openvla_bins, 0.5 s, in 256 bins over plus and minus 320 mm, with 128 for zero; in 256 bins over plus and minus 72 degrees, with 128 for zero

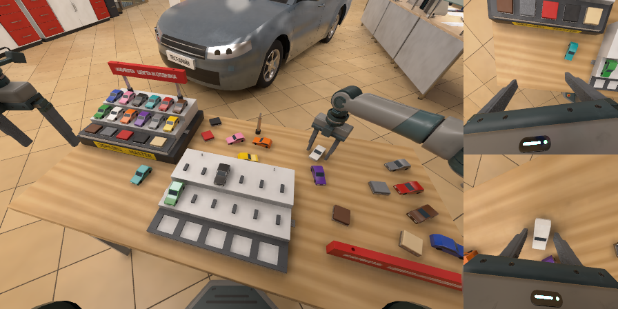R 376 -11 786, -1 67 75, 72 52 -46, 70. L -519 -38 514, 0 66 75, 100 0 0, 128. Base. Head 0 48. Camera 597, 0 -67 -75

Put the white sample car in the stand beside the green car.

128 128 128 128 128 128 69 128 128 128 128 128 128 255 128 128 128 128 128
